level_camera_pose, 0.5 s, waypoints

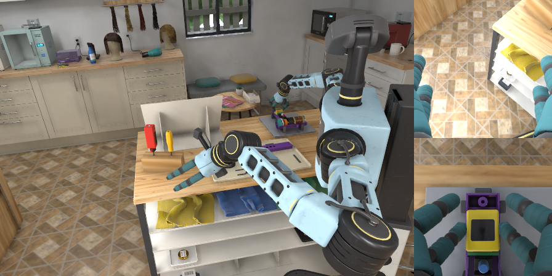R 387 701 1708, -9 84 53, 98 -1 18, 45, tips 19 -31 131, 19 31 131, -19 24 133, -19 -25 133. L -77 477 721, -63 61 49, 61 0 79, 112, tips 19 66 131, 19 -66 131, -19 -66 131, -19 66 131. Base. Camera 793, -3 46 89, 100 6 0
R597675677491584553598499518045t500500500i500500500m500500500r500500500 L481619430437561549561500579112t500500500i500500500m500500500r500500500 B500500500

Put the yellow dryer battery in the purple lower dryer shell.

R597674677491584553598499518045m500489497r500511498
